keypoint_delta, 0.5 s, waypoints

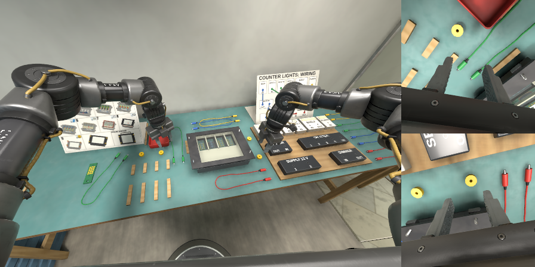R 309 572 441, -2 100 0, 19 0 -98, 48. L -175 556 454, 4 100 1, 78 -4 62, 48. Base. Camera 1531, 0 74 68, 100 0 0

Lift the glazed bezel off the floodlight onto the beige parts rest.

R476485559474498494475498494 L566501486468499528572498476 B500500500
